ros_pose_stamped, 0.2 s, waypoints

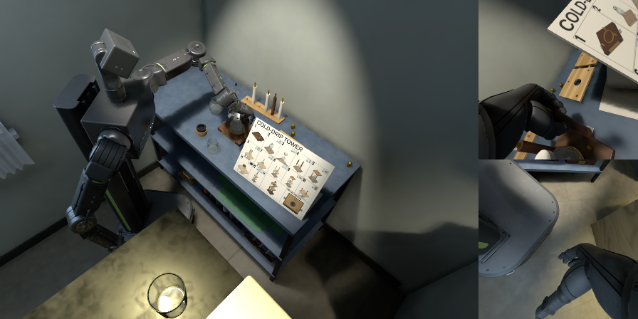R -48 -299 439, -62 8 -78, 78 0 -62, 81, tips 13 -10 103, 18 89 104, 3 90 105, -11 90 102, -24 88 86. L 535 265 938, 9 4 -100, -94 -32 -9, 12, tips 13 -25 104, 20 -49 105, 5 -51 105, -8 -36 47, -18 -35 42. Base. Camera 558 -795 1952, -3 63 -78, 99 10 4
right_pose: {position: {x: -0.0485, y: -0.2986, z: 0.4392}, orientation: {x: -0.678, y: -0.656, z: 0.205, w: 0.261}}
right_gripper: {position: 0.0806}
right_thumb: {thumb_x: 0.0126, thumb_y: -0.0104, thumb_z: 0.1033}
right_index: {index_x: 0.0177, index_y: 0.0890, index_z: 0.1043}
right_middle: {middle_x: 0.0033, middle_y: 0.0897, middle_z: 0.1053}
right_ring: {ring_x: -0.0105, ring_y: 0.0899, ring_z: 0.1022}
right_little: {little_x: -0.0237, little_y: 0.0879, little_z: 0.0857}
left_pose: {position: {x: 0.5354, y: 0.2646, z: 0.9382}, orientation: {x: -0.811, y: 0.583, z: -0.023, w: 0.042}}
left_gripper: {position: 0.0125}
left_thumb: {thumb_x: 0.0127, thumb_y: -0.0251, thumb_z: 0.1043}
left_index: {index_x: 0.0205, index_y: -0.0491, index_z: 0.1053}
left_middle: {middle_x: 0.0049, middle_y: -0.0512, middle_z: 0.1050}
left_ring: {ring_x: -0.0082, ring_y: -0.0362, ring_z: 0.0468}
left_little: {little_x: -0.0183, little_y: -0.0350, little_z: 0.0424}
base: {forward: 0.0000, left: 0.0000, turn_left: 0.000}

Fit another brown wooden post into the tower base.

right_pose: {position: {x: -0.0485, y: -0.2986, z: 0.4392}, orientation: {x: -0.678, y: -0.656, z: 0.205, w: 0.260}}
right_thumb: {thumb_x: 0.0125, thumb_y: -0.0103, thumb_z: 0.1033}
right_ring: {ring_x: -0.0106, ring_y: 0.0899, ring_z: 0.1022}
left_pose: {position: {x: 0.5141, y: 0.2755, z: 0.9356}, orientation: {x: -0.812, y: 0.583, z: -0.016, w: 0.041}}
left_gripper: {position: 0.0001}
left_thumb: {thumb_x: 0.0135, thumb_y: -0.0378, thumb_z: 0.1013}
left_index: {index_x: 0.0193, index_y: -0.0427, index_z: 0.1037}
left_middle: {middle_x: 0.0047, middle_y: -0.0456, middle_z: 0.1028}
left_ring: {ring_x: -0.0082, ring_y: -0.0364, ring_z: 0.0466}
left_little: {little_x: -0.0181, little_y: -0.0350, little_z: 0.0424}
